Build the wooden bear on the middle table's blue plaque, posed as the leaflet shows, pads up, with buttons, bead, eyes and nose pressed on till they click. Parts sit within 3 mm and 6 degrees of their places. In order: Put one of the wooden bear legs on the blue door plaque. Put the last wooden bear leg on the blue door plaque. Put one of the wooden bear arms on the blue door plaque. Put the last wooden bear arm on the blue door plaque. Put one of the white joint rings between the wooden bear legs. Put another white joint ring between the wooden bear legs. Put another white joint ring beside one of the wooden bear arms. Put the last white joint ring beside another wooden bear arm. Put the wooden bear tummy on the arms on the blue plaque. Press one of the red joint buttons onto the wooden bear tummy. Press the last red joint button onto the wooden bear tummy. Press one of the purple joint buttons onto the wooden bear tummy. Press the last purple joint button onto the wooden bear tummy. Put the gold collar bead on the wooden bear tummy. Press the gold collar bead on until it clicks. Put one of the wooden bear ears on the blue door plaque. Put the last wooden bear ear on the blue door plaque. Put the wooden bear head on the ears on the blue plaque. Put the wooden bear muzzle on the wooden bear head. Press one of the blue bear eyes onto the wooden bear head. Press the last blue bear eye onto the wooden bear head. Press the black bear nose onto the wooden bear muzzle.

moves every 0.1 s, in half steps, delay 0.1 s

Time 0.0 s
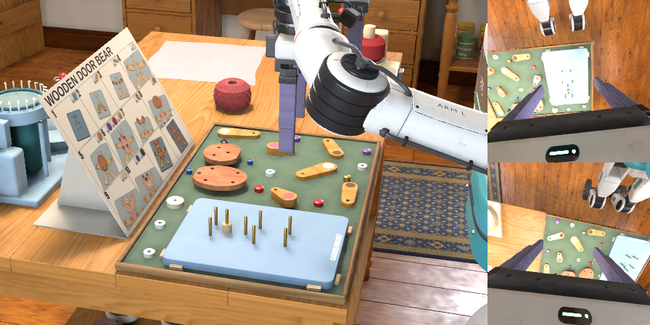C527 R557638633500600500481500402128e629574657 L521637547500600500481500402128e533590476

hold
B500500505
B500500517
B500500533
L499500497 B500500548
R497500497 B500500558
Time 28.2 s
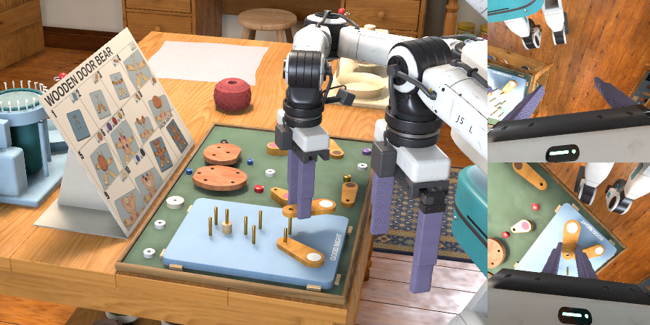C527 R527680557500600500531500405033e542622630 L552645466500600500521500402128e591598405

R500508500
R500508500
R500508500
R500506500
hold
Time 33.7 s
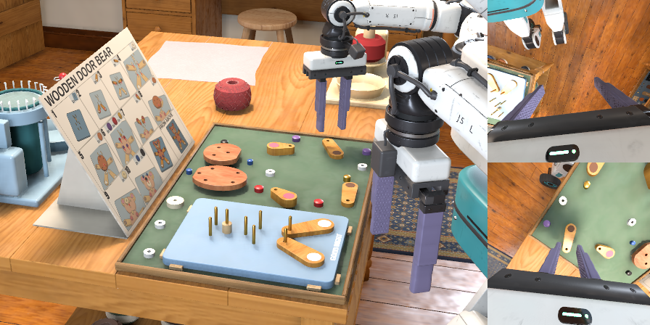C527 R551686654500600499403499476040e626622660 L552645466500600500521500402128e591598405

R502518501
hold
R500500500
hold
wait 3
R500508500
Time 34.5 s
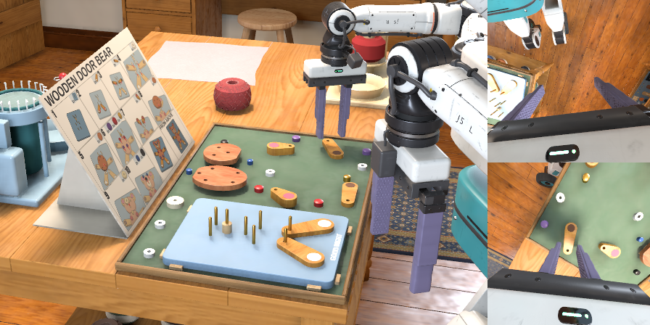C527 R551688654500600499402499479040e626622660 L552645466500600500521500402128e591598405

R500516500
R500522500
R500524500
R500520500
R500516500
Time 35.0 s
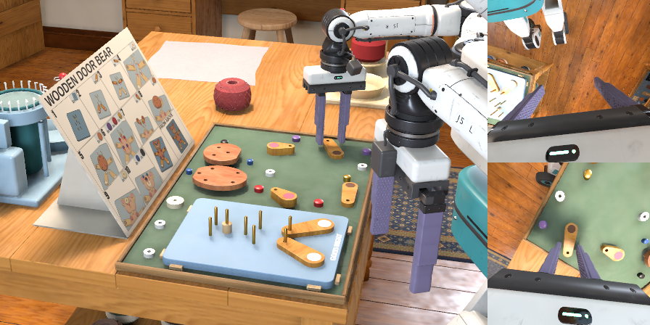C527 R551693654500600499402500479040e626622660 L552645466500600500521500402128e591598405

hold
hold
hold
R500500500500500500460
hold
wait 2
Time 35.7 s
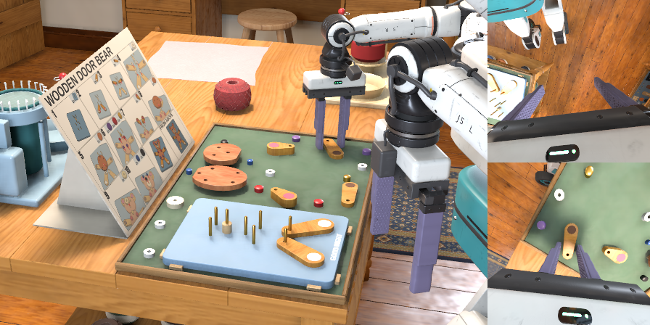C527 R551695654500600499402499479040e626622660 L552645466500600500521500402128e591598405

hold
hold
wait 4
R500486500
R500470500
R500448496500504500500e497504501
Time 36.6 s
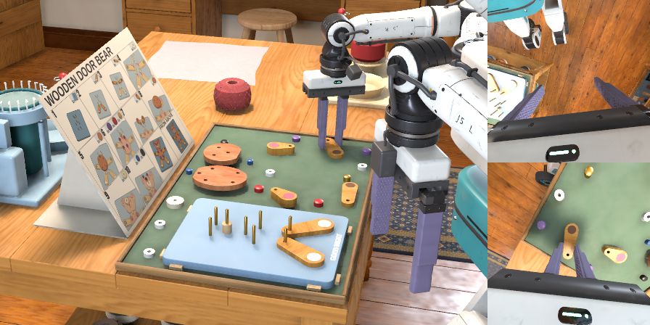C527 R551693654500600499402499478027e626622660 L552645466500600500521500402128e591598405

R495428487501506498500e488506503 Le500500500
R483428464501510498500
R473444438498512499500
R466468419498514499500
R461490410500516500500
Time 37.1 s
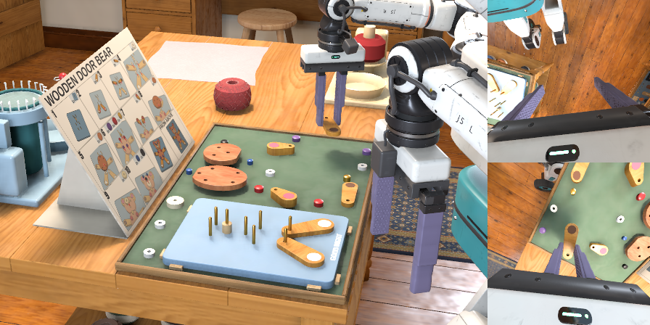C527 R547676644500600500401499487027e617622662 L552645466500600500521500402128e591598405

R459500405500516500500
R460500403498516499500
R459500405497518501500
R461500406497520501500
R461500406497520501500
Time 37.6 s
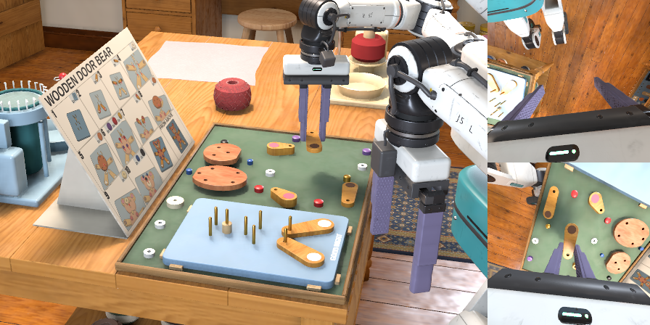C527 R536675618500600500400500503027e592621662 L552645466500600500521500402128e591598405

R459500405499518502500
R459500405500518500500
R459500405500520500500e401498457 Le500500500
R459500407499520502500
R459498407499518502500
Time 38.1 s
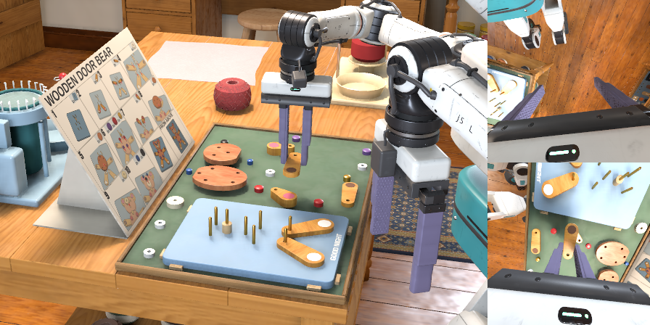C527 R524675592500600500402500522027e563621651 L552645466500600500521500402128e591598405

R461500406497518501500
R461500406497518501500
R461500406499516502500
R459500405499516502500
R459500407499516502500
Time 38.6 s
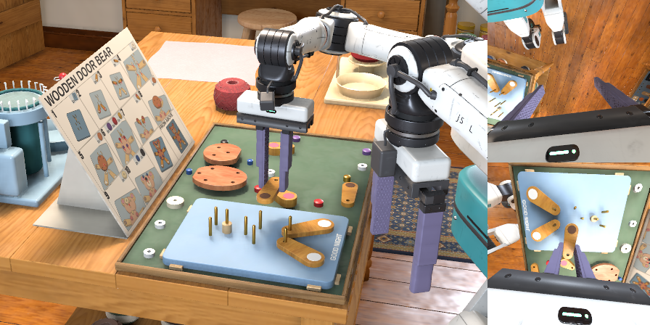C527 R515675568500600500407500536027e545622635 L552645466500600500521500402128e591598405

R461500410499514502500e452492421
R468506424499510502500e466490434
R475512443499508502500e477502450
R484518467e488512473
R493522486497504501500e499506493
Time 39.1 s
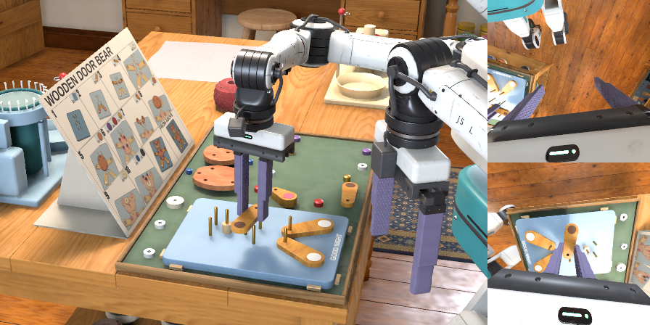C527 R505677545500600500412500548027e533621613 L552645466500600500521500402128e591597405

R499518497e501506503
hold
hold
hold
hold
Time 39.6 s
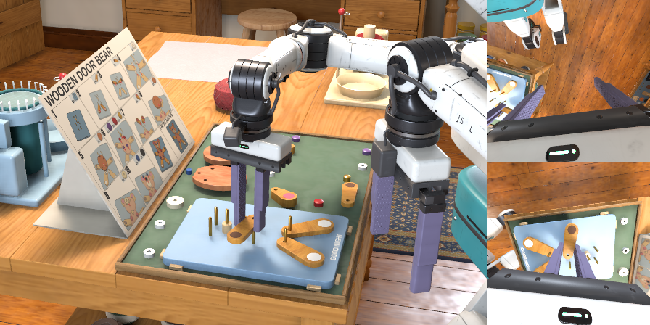C527 R504680544500600499413500549027e533622613 L552645466500600500521500402128e591598405

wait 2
R500504500
R500506500500498500500
R500508500
R500508500
R500508500
R500508500
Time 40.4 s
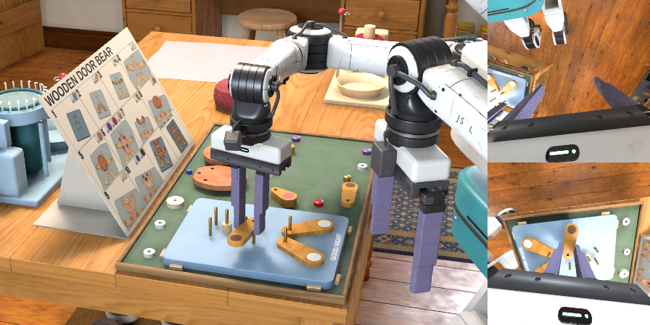C527 R504682544500600499412500548027e533623614 L552645466500600500521500402128e591598405

hold
R500502500
hold
hold
hold
R500510500
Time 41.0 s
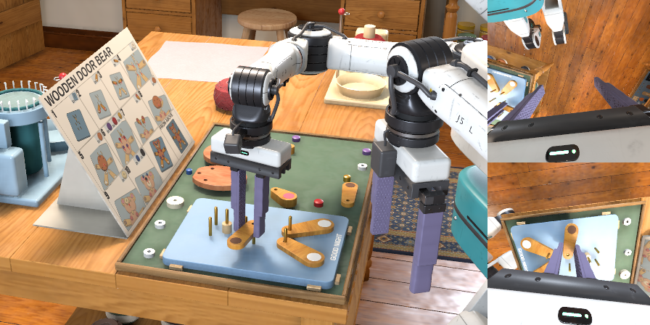C527 R504683544500600499412500548027e533623614 L552645466500600500521500402128e591598405

R500520500
R500530500
R500534500
R500526500
R500516500
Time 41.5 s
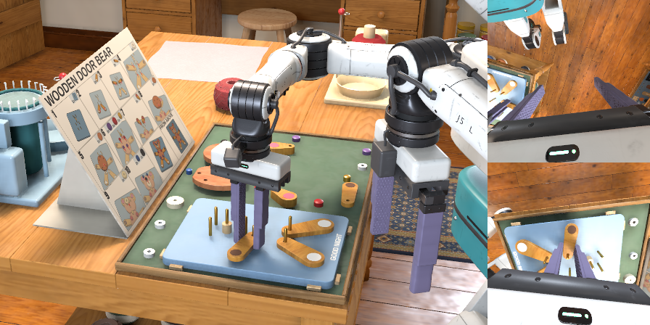C527 R504689544500600499412500548027e533626614 L552645466500600500521500402128e591598405

hold
hold
R500502500500500500510
R500502500500500500507
hold
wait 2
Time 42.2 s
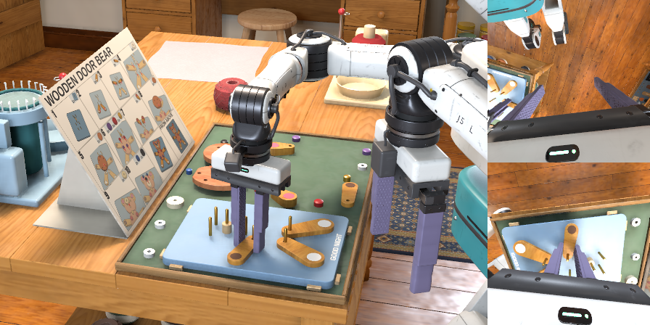C527 R504691544500600499412500548037e533627614 L552645466500600500521500402128e591598405

hold
R500498500
R500486500
R500470500
R500450500500496500500
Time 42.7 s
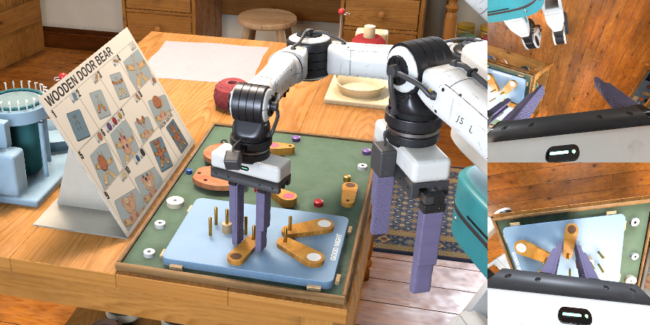C527 R504689544500600499412500548034e533626614 L552645466500600500521500402128e591598405

R503438503500490500500
R517444516499480502500
R534460533497468501540
R549480553497456501540
R561494565496446500540
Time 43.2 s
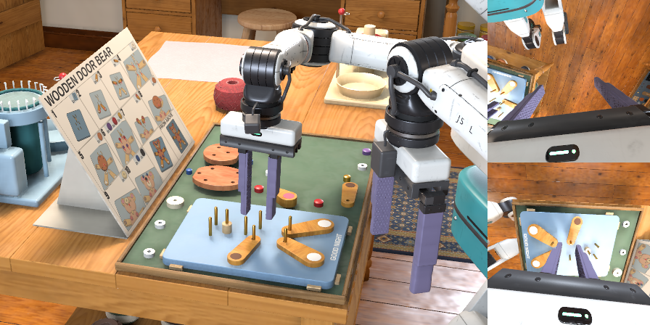C527 R511675551498600497403499525034e537621623 L552645466500600500521500402128e591598405

R566500567496440498540
R566502567496436498540
R564502566495434498539
R565500565495434496500
R565500565495434496500
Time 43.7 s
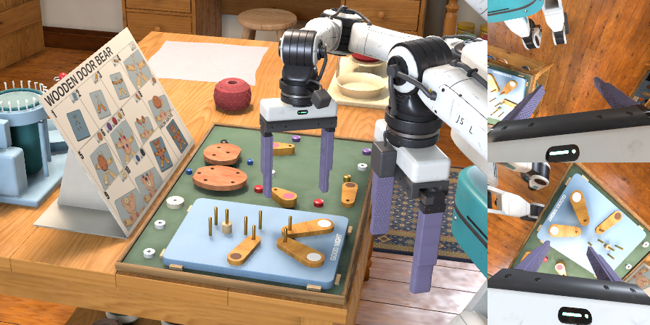C527 R529675569502600492406499465095e554623644 L552645466500600500521500402128e591598405

R564500566495434496500
R566502567498434495500
R567502570498434495500
R567504570499436493500
R565514569499438493500
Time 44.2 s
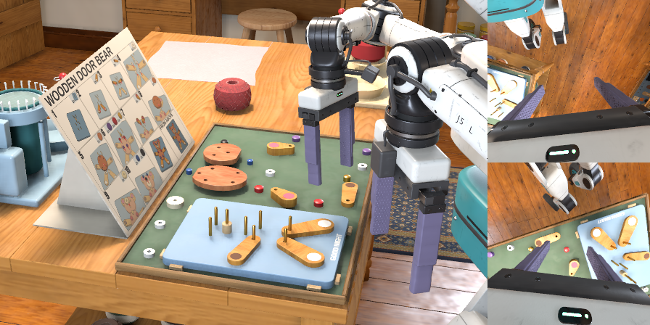C527 R548676588510599492445499417095e577622658 L552645466500600500521500402128e591598405

R554536555498444495500
R539554540500454496500
R521550522502468496500
R506536507501482498500
R500518500501492498500
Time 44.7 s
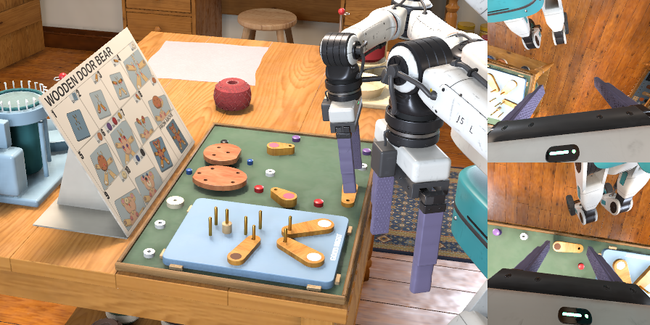C527 R557686597516599496478500402095e590621661 L552645466500600500521500402128e591598405

hold
hold
R500500500
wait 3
R499506502
R497516501
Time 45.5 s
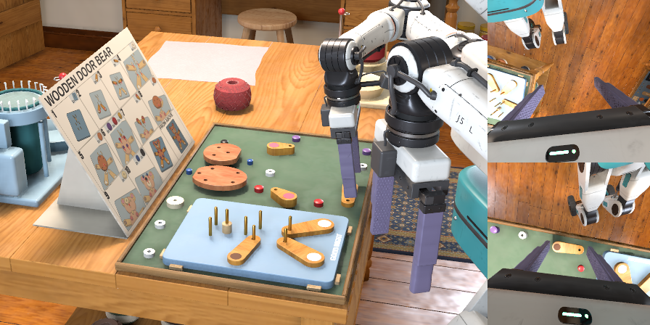C527 R556688597516599497480500402095e589621661 L552645466500600500521500402128e591598405

R498522499
R498524499
R500520500
R500516500
R500510500
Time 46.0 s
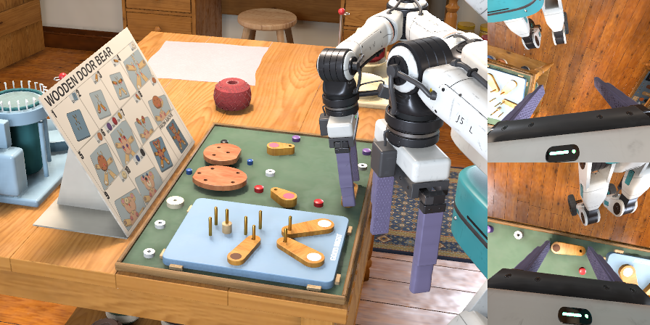C527 R556693597516599497480500402095e588622661 L552645466500600500521500402128e591598405

hold
hold
R500498500499500502482
hold
R500500500500500500500
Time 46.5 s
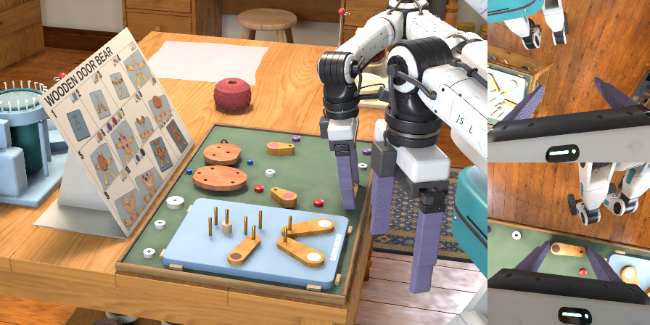C527 R556694597516599497480500402095e589622661 L552645466500600500521500402128e591598405

hold
hold
hold
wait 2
R500486500
R498468499
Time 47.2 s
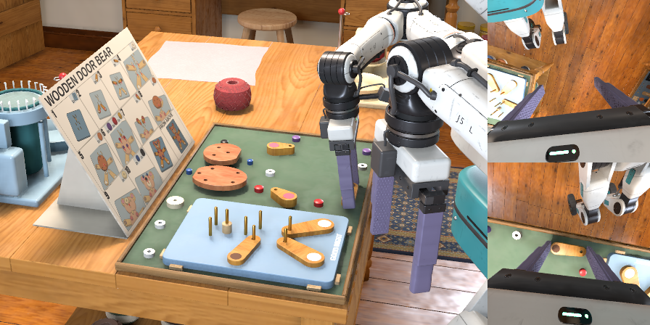C527 R556693597516599496480500402089e589622661 L552645466500600500521500402128e591598405

R495444498500498500500
R488426492500496500500
R464430477501492498500
R438446461501490498500e403506467 Le501500498
R422470449501490498500e392504458
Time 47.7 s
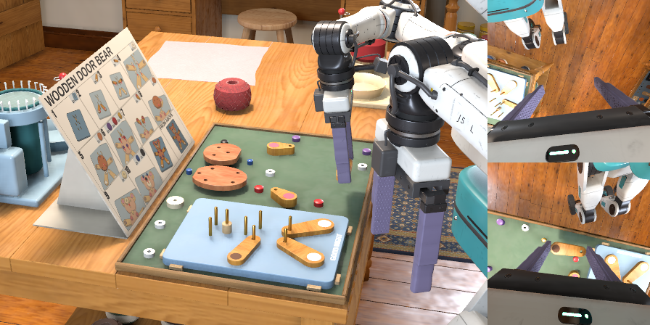C527 R550677594516599497485500401089e582622659 L552645466500600500521500402128e591598405

R414490444500490500500e395504446
R410500442499488502500e405506442
R410500442499488502500e416504438
R410502442499490502500
R414502444498490504500
